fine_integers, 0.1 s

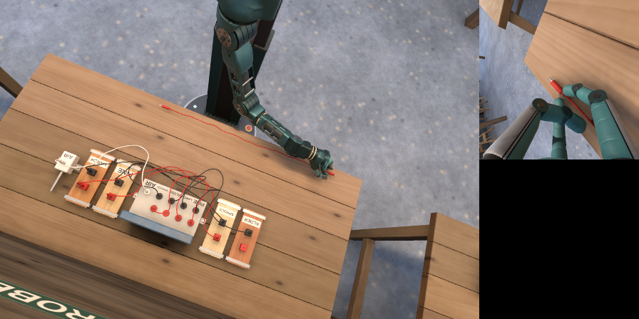R 245 564 25, 0 69 -72, 1 -72 -69, 24, tips 0 29 107, 14 8 152, -14 8 152. Base. Camera 728 119 1194, -31 5 -95, -34 93 16
24452,56358,2499,-23785,-86,0,2440,0,2922,10681,1408,813,15230,-1387,801,15213,0,0,0

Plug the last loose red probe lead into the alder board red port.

24467,56782,1678,-23762,-79,-12,2471,0,2929,10674,1409,786,15233,-1388,774,15216,-5,0,-2
